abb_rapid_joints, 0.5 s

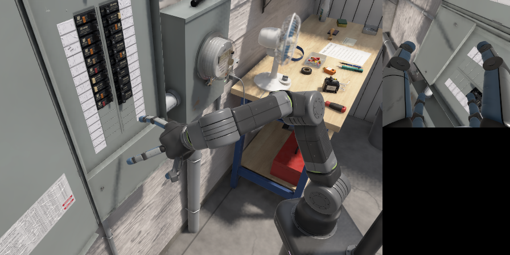R joints 54 27 93 77 104 -89 -96, 573 -57 1256, 54 -54 -65, 31 -59 75, 150, tips 0 -86 147, 86 0 147, 0 86 147, -86 0 147. Camera 578 545 1836, -13 -75 -65, -99 17 0
MoveAbsJ [53.7,27.1,93.1,76.9,104.1,-89.5,-96.3], vmax, fine, tool0;
g_MoveTo 150.1;
Set_thumb [0.0,-85.9,146.7];
Set_index [85.7,0.0,146.7];
Set_middle [0.0,85.7,146.7];
Set_ring [-85.7,0.0,146.7];

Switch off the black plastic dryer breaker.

MoveAbsJ [56.7,26.6,93.7,77.2,100.1,-86.4,-108.8], vmax, fine, tool0;
Set_thumb [0.0,-85.8,146.7];
Set_index [85.6,0.0,146.8];
Set_middle [0.0,85.6,146.8];
Set_ring [-85.6,0.0,146.8];
